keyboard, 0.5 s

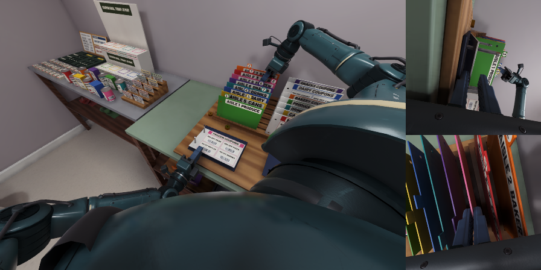R 273 322 612, -30 94 17, 50 0 86, 4. L -13 476 328, 50 0 86, 1 -100 -1, 17. Base. Head -35 49. Camera 514, 0 75 66, 100 0 0

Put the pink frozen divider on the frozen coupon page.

R> r9 x4 L> d1 s2
